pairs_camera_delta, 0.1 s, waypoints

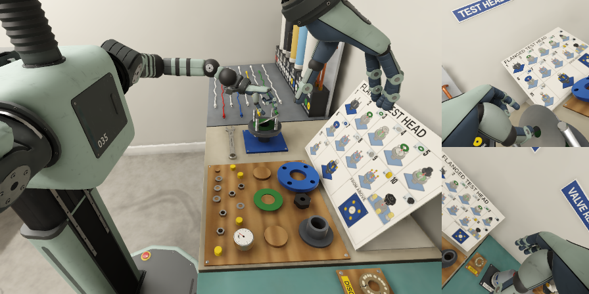R 155 -66 320, 6 80 59, 99 2 -12, 81, tips 13 -10 103, 18 89 104, 3 90 105, -11 90 102. L 181 -140 909, 42 89 15, -86 34 38, 21, tips 13 -15 104, 13 -62 105, 5 -36 62, -9 -33 55. Base. Camera 573, -6 -80 -59

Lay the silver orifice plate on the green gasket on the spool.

R: position x=+0 y=+0 z=+0 rotation rx=+0.1 ry=+0.0 rz=-0.1 | L: position x=+5 y=+2 z=+1 rotation rx=-2.9 ry=+4.6 rz=-0.9 grip=+4 thumb thumb_x=-1 thumb_y=+2 thumb_z=+0 index index_x=-1 index_y=-3 index_z=+0 middle middle_x=+1 middle_y=+0 middle_z=+0 ring ring_x=+0 ring_y=+0 ring_z=+0 | base forward=+0 left=+0 turn_left=+0.0
